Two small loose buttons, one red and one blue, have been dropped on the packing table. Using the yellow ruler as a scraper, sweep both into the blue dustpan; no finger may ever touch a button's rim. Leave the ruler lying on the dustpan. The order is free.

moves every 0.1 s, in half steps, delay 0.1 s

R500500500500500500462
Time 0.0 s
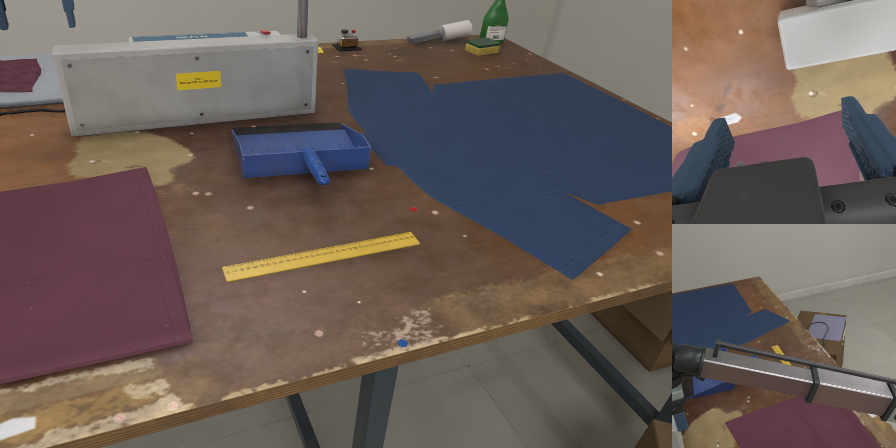C535 R373574493500600500593500537094e374525469

R516508497
R540518494
R568528489500502500500
R585536484
R597542483500502500500
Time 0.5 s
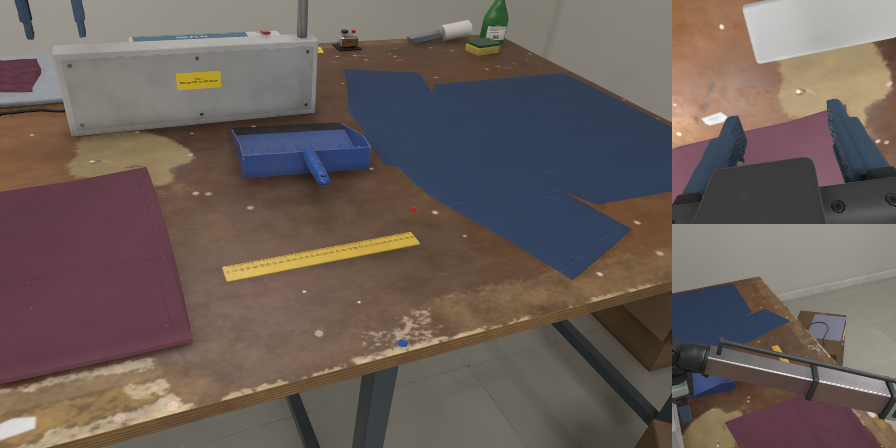C535 R385580491500600500593500536062e385530467

R601544483500504500500
R599544483
R603544483
R599540483500502500500
R603540483
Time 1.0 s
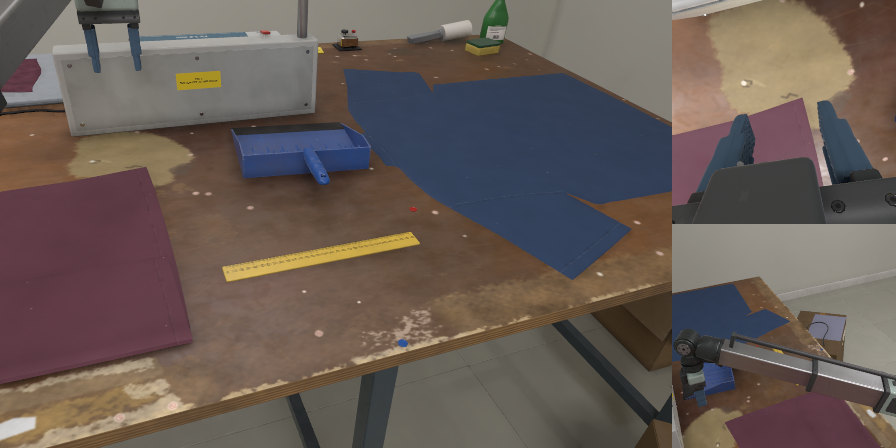C535 R412591486500600500594500534056e409540462

R601538483500504498500
R597534483
R597530483500502500500
R595528483500502500500
R597528485
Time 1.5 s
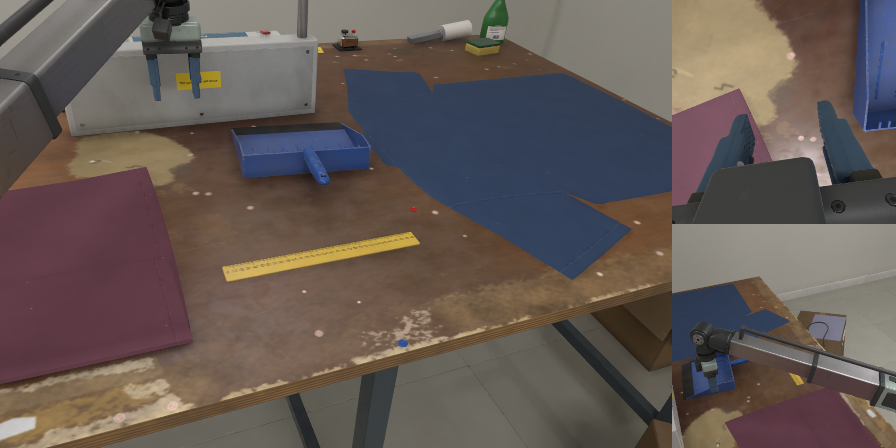C535 R438600481500600500595500531056e432548458

R593526485500502500500
R593522483500504500500
R589518484
R591518485500502498500
R589518486500502498500
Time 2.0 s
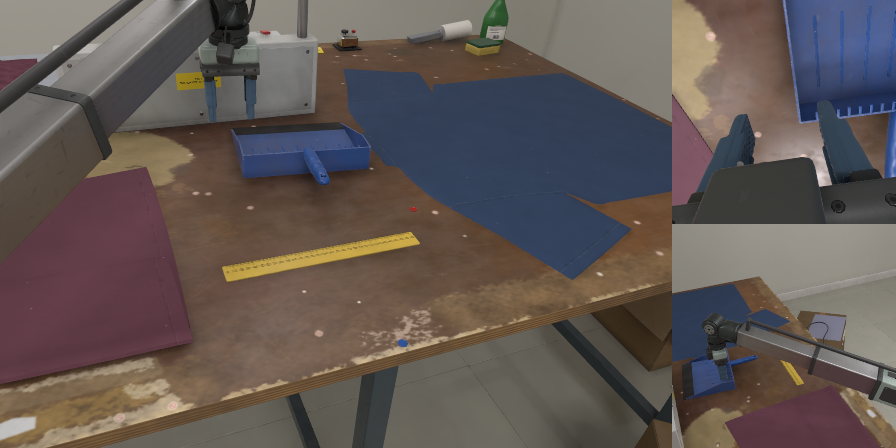C535 R462606477500600500596500529056e454554454

R587518486
R587516486500502500500
R589516486500504500500
R587514486
R575514486500502500500
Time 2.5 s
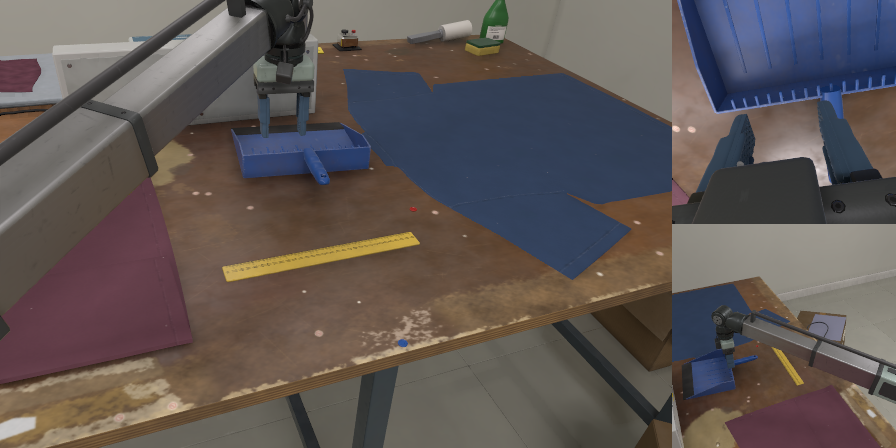C535 R485610474500600500596500527056e475557451

R562510489
R538508494
R518504497
hold
hold
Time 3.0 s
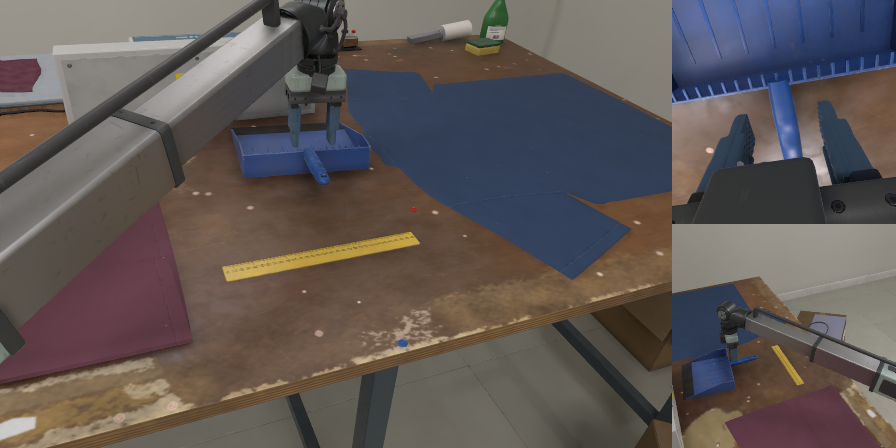C535 R494612472500600500596500527056e483559450

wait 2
R498522500500502500500
R496546500
R496558500
R496556500
R498550500
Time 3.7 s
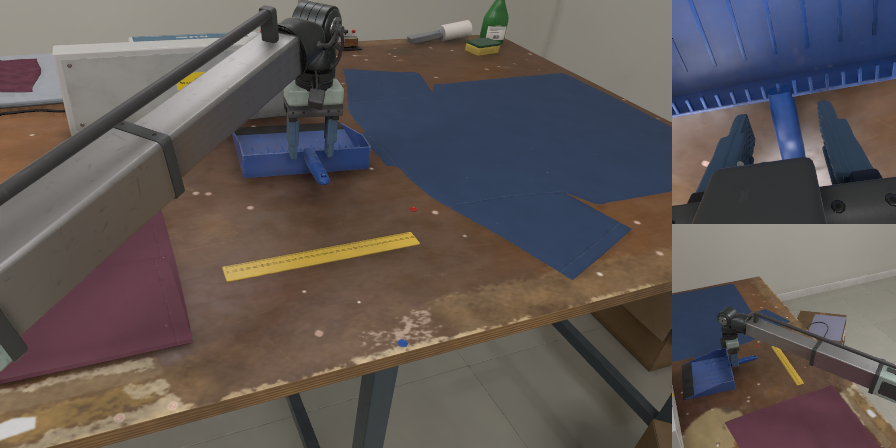C535 R493621472500600500597500526056e482568450

R500540500
R502522500
R500508500
hold
hold
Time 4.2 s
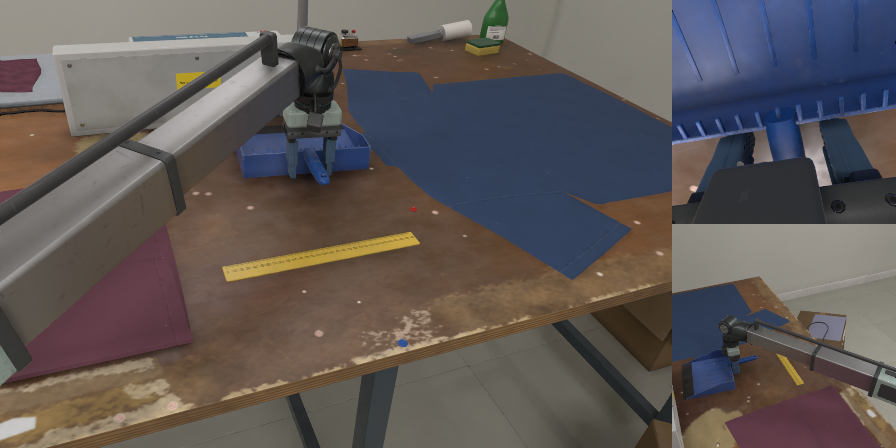C535 R493628472500600500597500526056e482573450

R500500500500500500460
R500500500500500500460
R500500500500500500460
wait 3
R500500500500500500460
R500500500500500500460
R500500500500500500464
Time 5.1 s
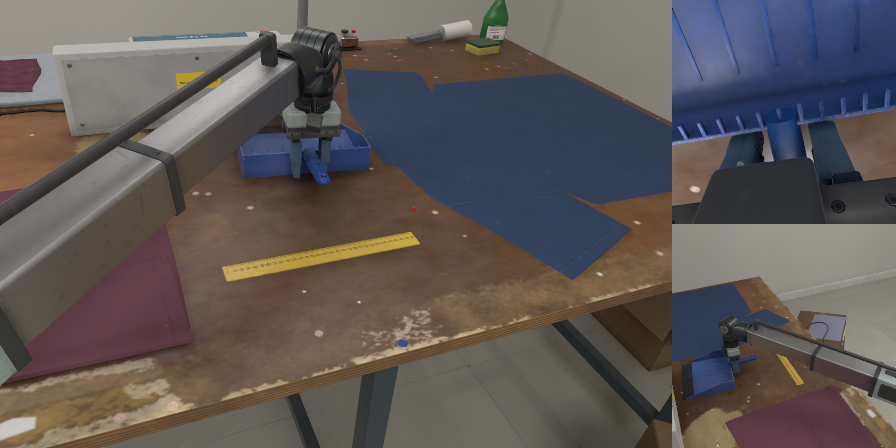C535 R493628472500600500597500526031e482573450

hold
R500496498502500500500
R500474494508504502500
R499452488516510503500
R499452480516528503500
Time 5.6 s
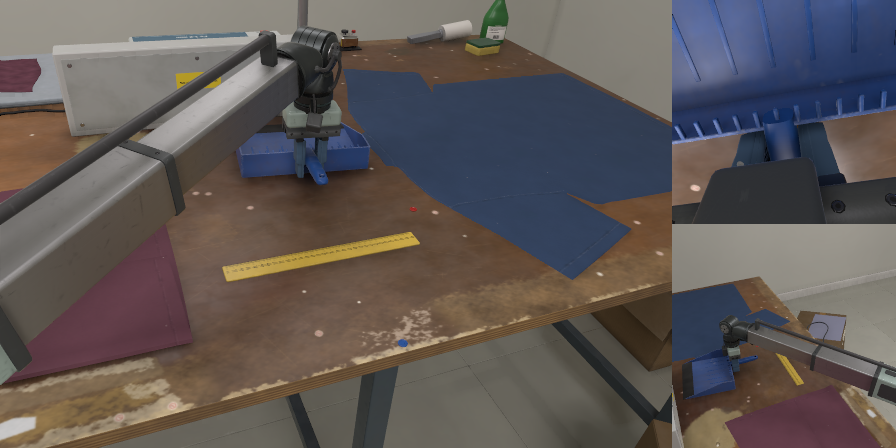C535 R493625471499600503597500524026e482569446

R497466474512546501500
R493484484506556500500
R490492494504558500500
R486500507502556502500
R485498511502556502500
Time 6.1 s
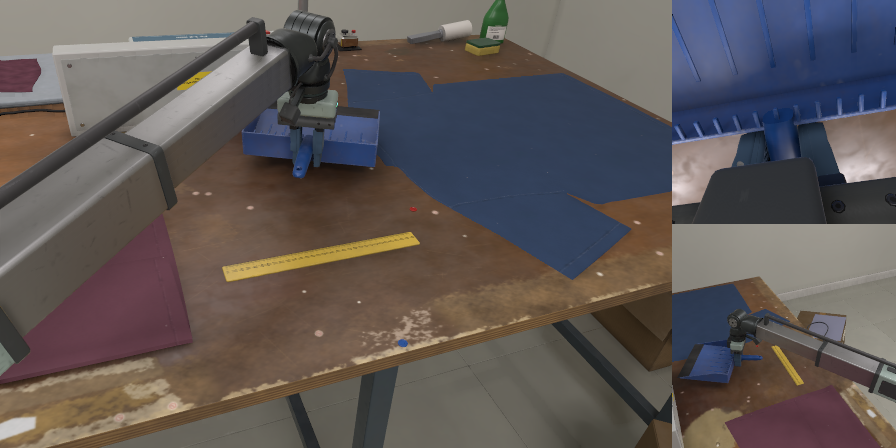C535 R491619467502599510598500480026e478566440

R483498517502558500500
R483498519502558500500
R483498519502556500500
R481498519502556500500
R481498519502556498500
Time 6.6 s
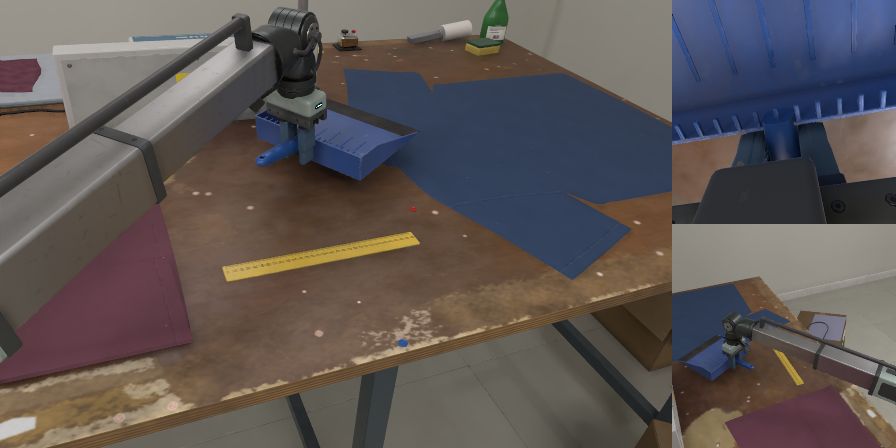C535 R487619472506600507575500433026e472566446

R481500519502558498500
R481498519502558498500
R481498517502556500500
R479498519502558500500
R481500519502558500500
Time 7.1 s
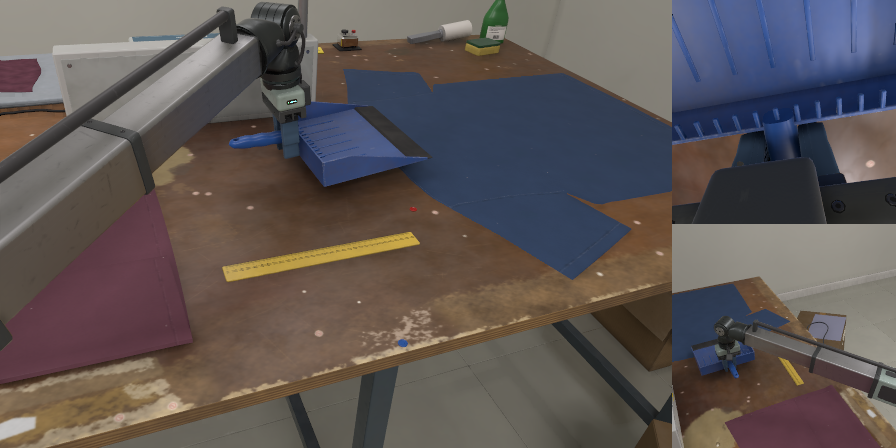C535 R482619476510599504531500405026e466566453

R481498519500558498500
R481498517500556498500
R479498519500556498500
R481498519500558498500
R481500519500558498500
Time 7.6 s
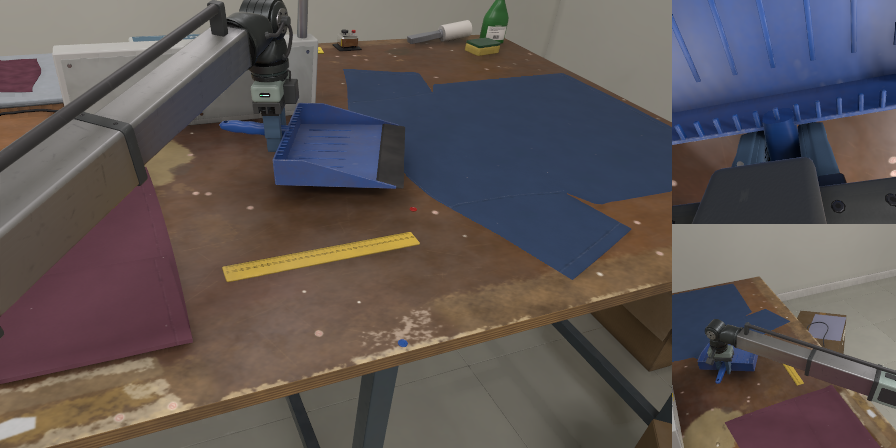C535 R476619482510599498478500402026e461566461

R481502517502556500500
R477516521504548504500
R477532521504536508500
R479540519506520510500
R485534515506508510500
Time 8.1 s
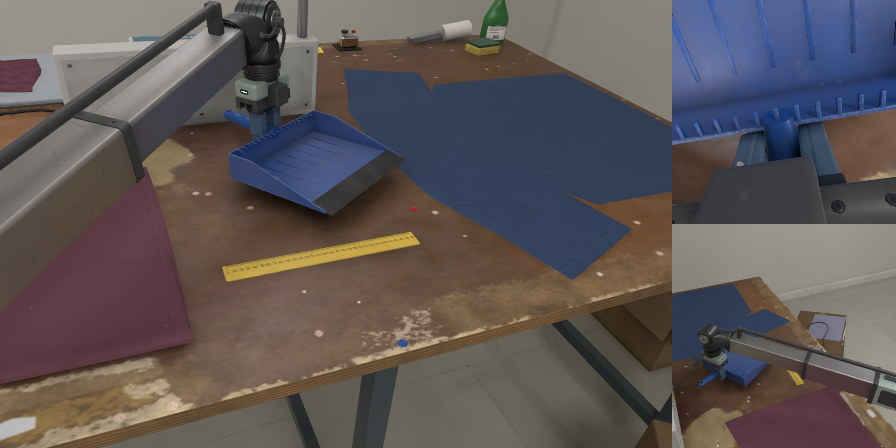C535 R471624487504600497439500420026e460571465

R492520506504502506500
hold
R500500500
hold
hold
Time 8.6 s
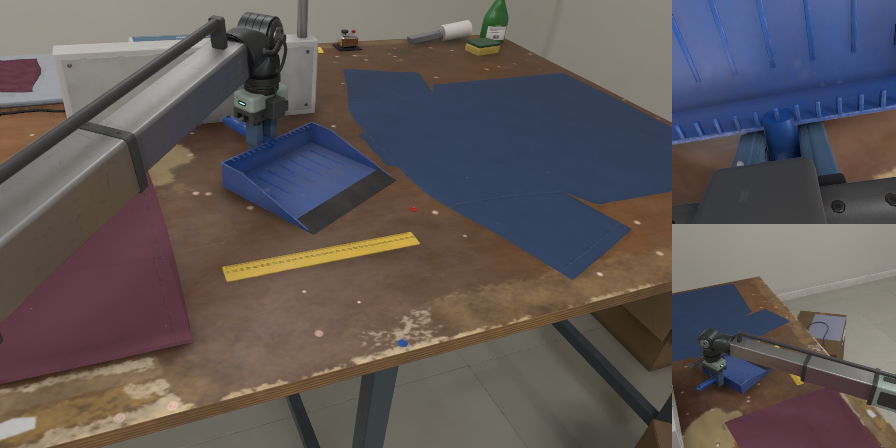C535 R469628488500600500438500422026e460573465

hold
R500500500500500500532
hold
hold
hold
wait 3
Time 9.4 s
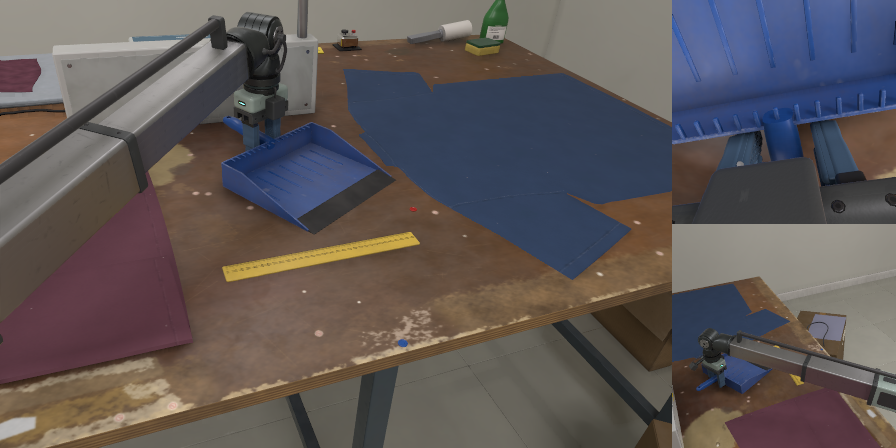C535 R469628488500600500438500422052e460573465

hold
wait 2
R500486500
R500458500
R504428496
R511408487500496500500
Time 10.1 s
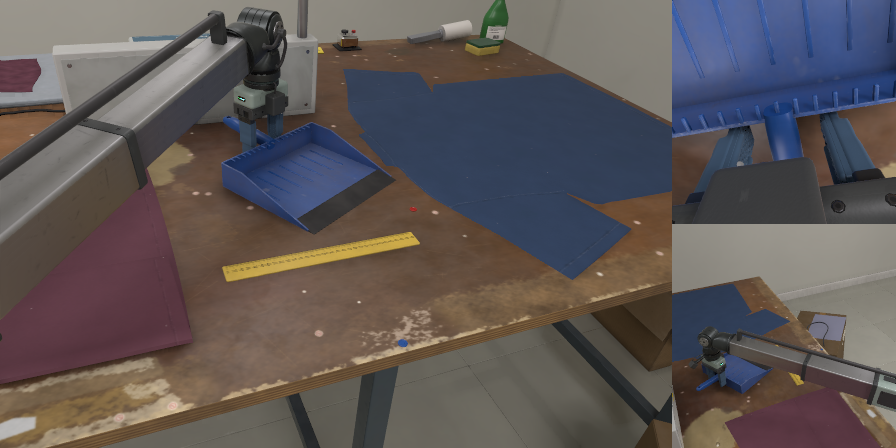C535 R469622488500600500438500422058e461566465

R528416469500486500500
R551444443500472500500
R568476425500464500500
R576490416500460500500
R574500418500460500500
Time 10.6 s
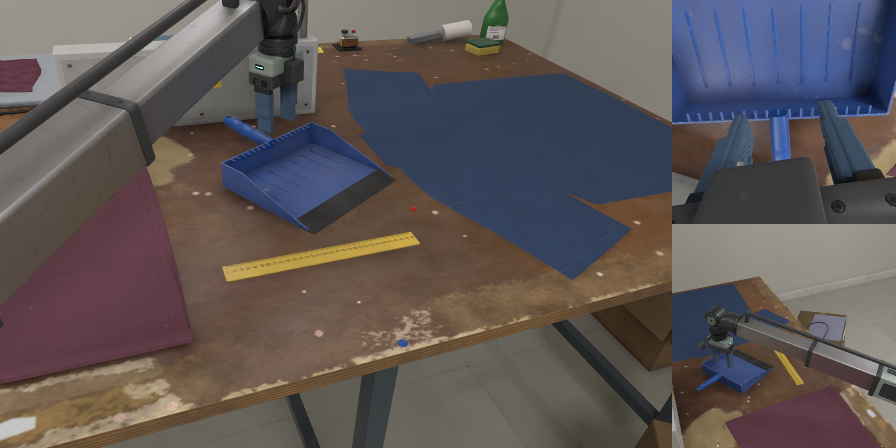C535 R481607475500600500455500410058e472555451

R578500414500460500500
R574500416498462500500
R578500414498460500500
R578502416500460500500
R578500416500460500500
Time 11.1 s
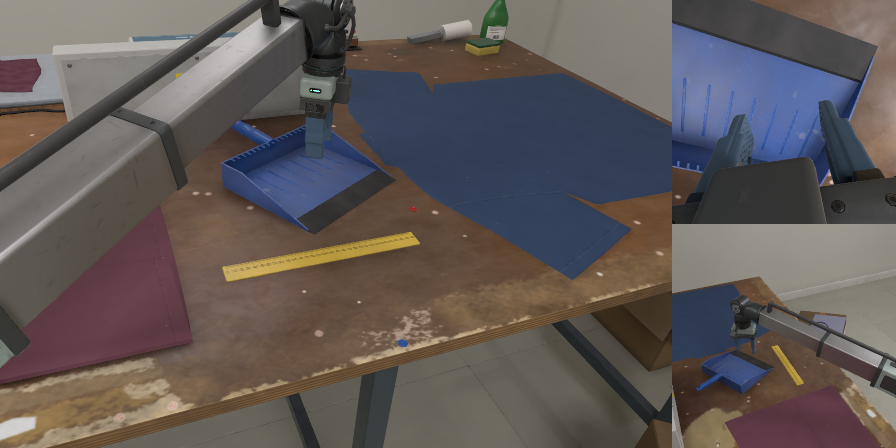C535 R501607453500600500490500400058e490555430

R574500418500460500500
R578500414500458498500
R572508420500462498500
R570520424498464500500
R557544439498470500500
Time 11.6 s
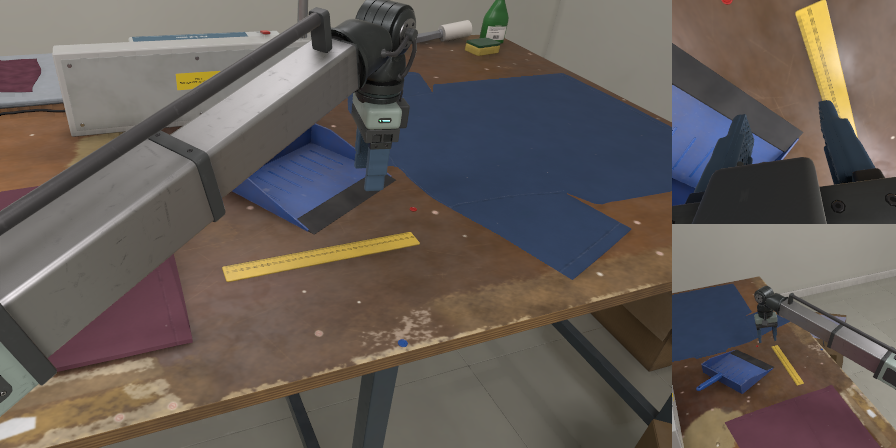C535 R520608432500600501525501403058e507557410

R532570462500482500500
R511578485
R504568496500498498500
R502544500
R500520500
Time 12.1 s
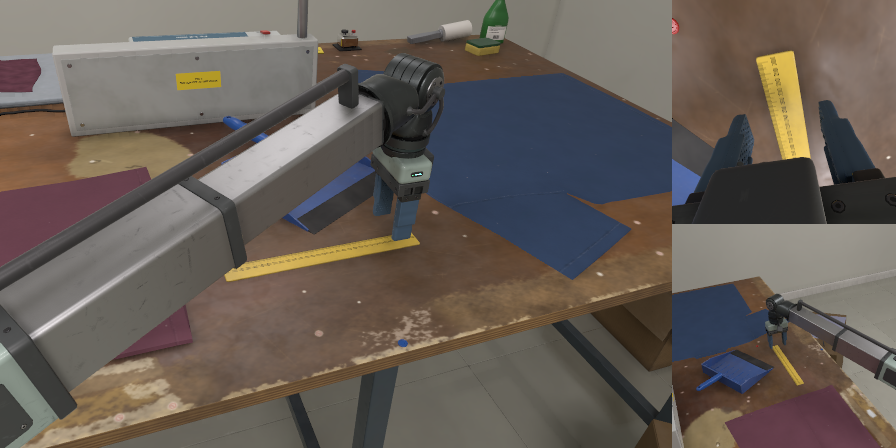C535 R527624424500600500537500407058e510571406

hold
hold
hold
R500502502
R502506502
R502510502
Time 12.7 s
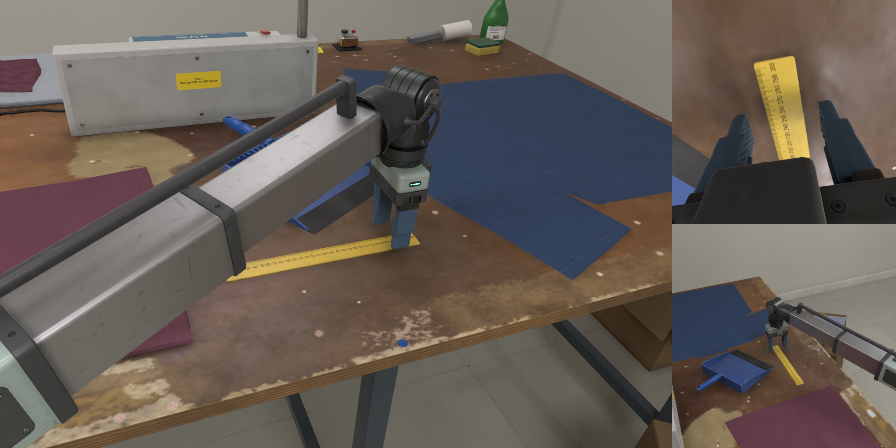C535 R527626425501600500537500407058e510572406

R504512500
R504510500
R504510500
R502510502
R502510502
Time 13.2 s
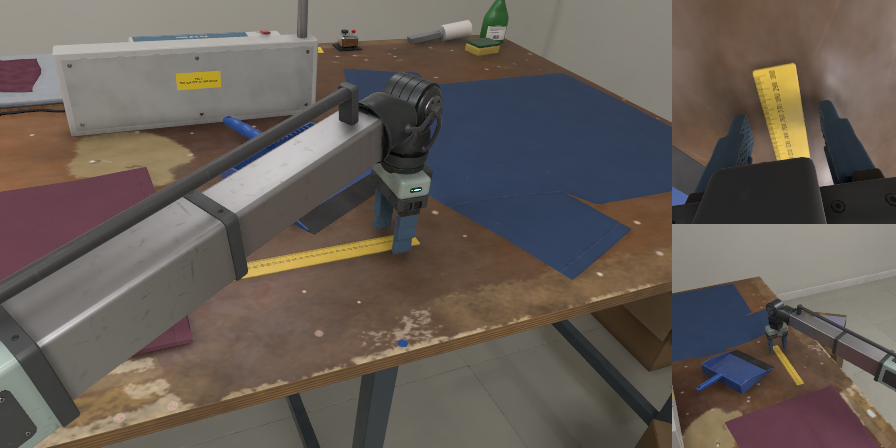C535 R528629425500600500537500407058e511575406

R500508500
R500508500
R500508500
R500508500
R500508498
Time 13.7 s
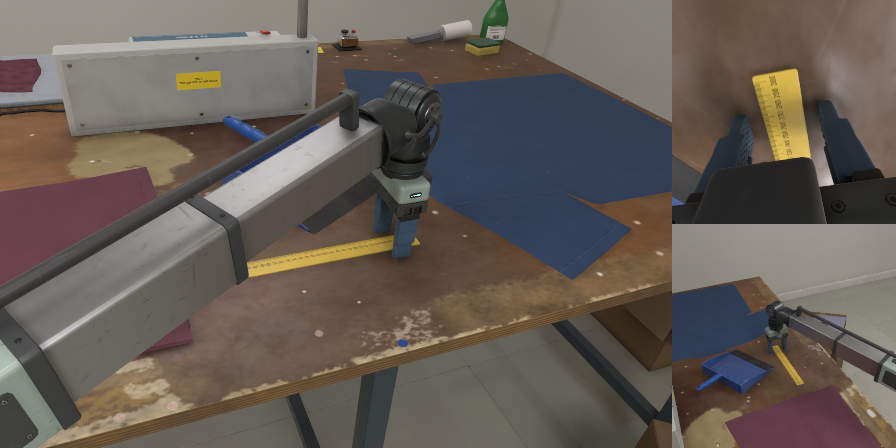C535 R528630425501600500537500407058e511576406

R500500500
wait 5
R500500500500500500460
R500500500500500502460
R500500500500500502460
R500500500500500500500
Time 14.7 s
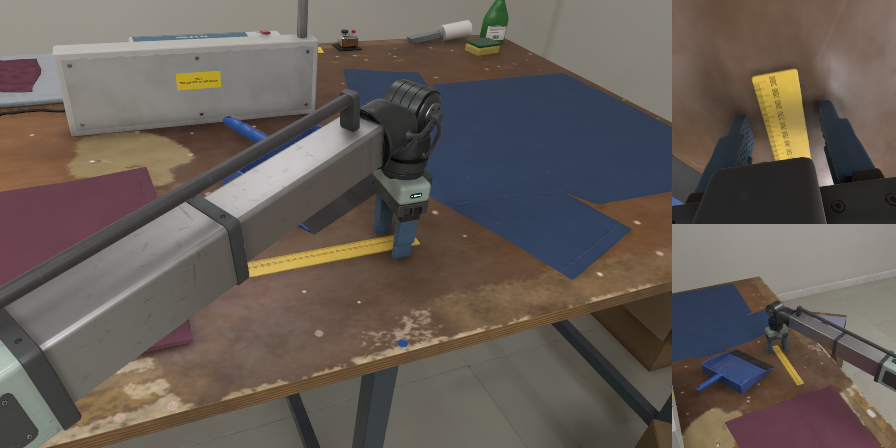C535 R528630425500600500537500407058e512576406

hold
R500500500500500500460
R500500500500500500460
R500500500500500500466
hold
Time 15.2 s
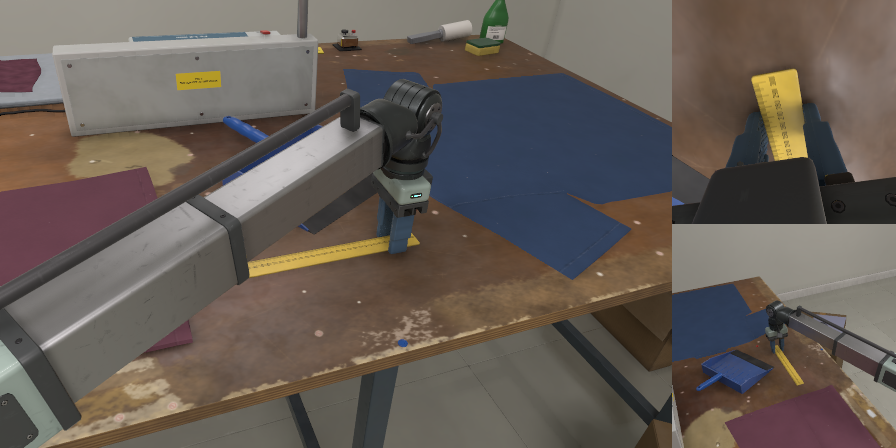C535 R528630425500600500537500407033e512576406

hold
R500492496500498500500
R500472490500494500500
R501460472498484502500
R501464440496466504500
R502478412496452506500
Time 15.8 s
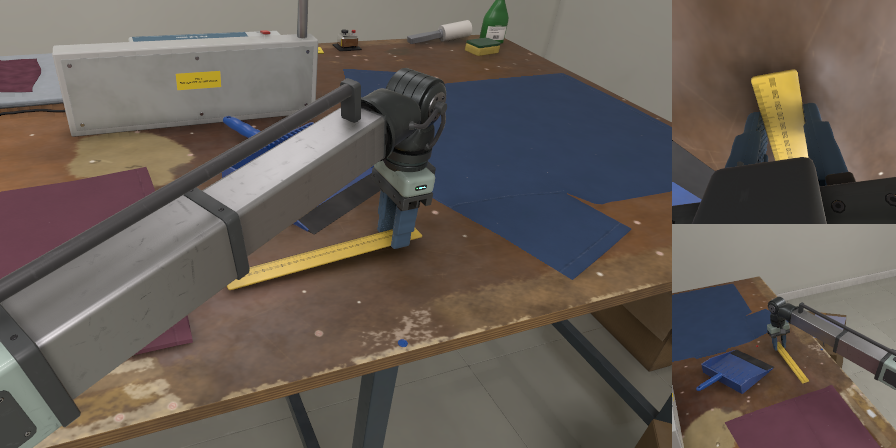C535 R528624419499600499548500412034e512570401

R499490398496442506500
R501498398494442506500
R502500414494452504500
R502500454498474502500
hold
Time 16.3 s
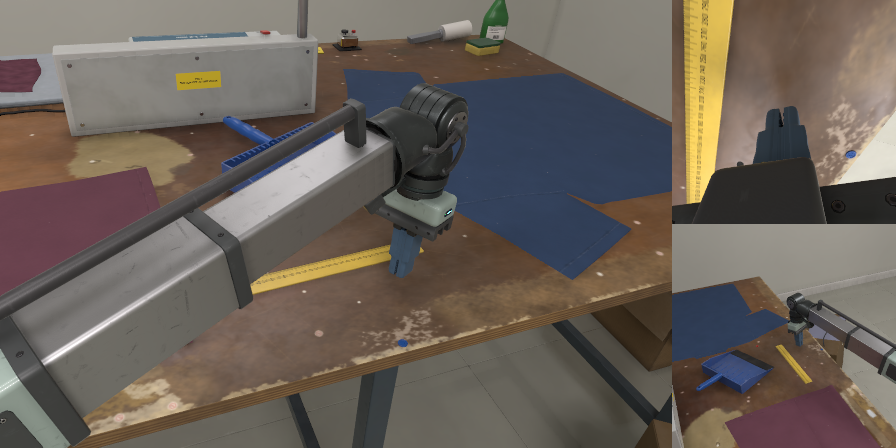C535 R528623397496600495580500440000e513570383

hold
R501500528506518496540
R501500560509536490540
R502502586508554492540
R501504592502560496540
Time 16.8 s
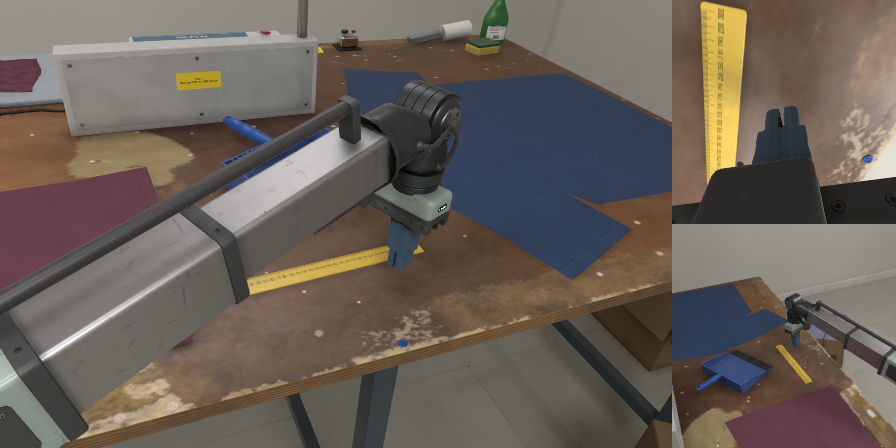C535 R528623407500600500564500423012e511570390

R502510576500550500540
R499514552500532500537
R501512526502516500500
R498504510502506500500
R500500500
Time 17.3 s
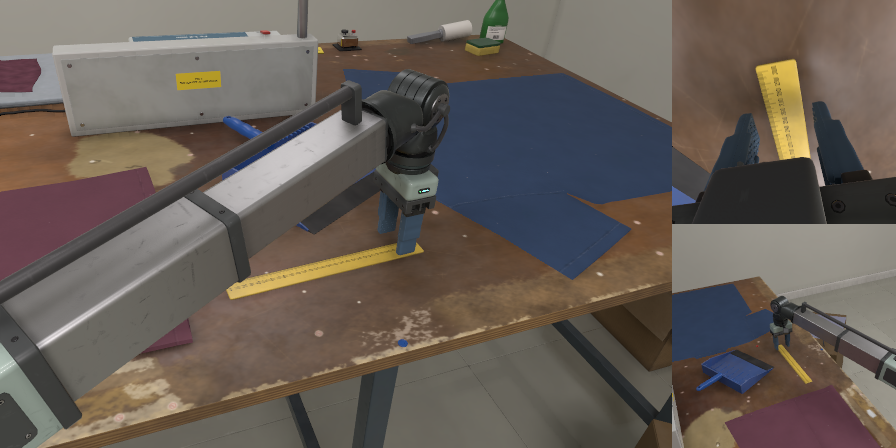C535 R528625419500600500542500409057e512571401

hold
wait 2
R500502500
R500506500
R500508498
R500510498
